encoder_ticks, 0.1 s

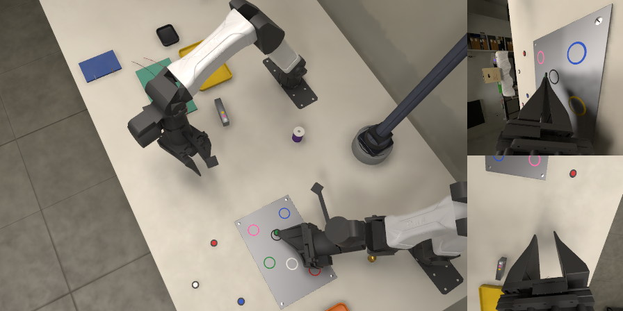R joints 9 28 75 76 72 83, 437 -147 118, -3 30 -95, 96 26 5, 32. L joints 34 -2 161 -37 96 93, 345 72 28, 75 -39 -54, -47 26 -84, 2. Camera 581 215 1085, -21 -33 -92, -85 53 0
2148,2371,2896,2916,2871,2998,32,2438,2029,3882,1630,3135,3109,2

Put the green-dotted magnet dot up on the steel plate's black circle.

2148,2370,2897,2916,2871,2997,32,2436,2050,3886,1603,3133,3109,0
